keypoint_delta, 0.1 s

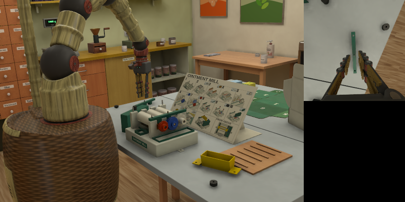R -71 468 1772, 0 100 0, -78 0 63, 27. Base. Camera 1254, -2 28 96, 100 6 0

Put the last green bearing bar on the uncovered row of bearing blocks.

R501508500500500500500500500 B500500500
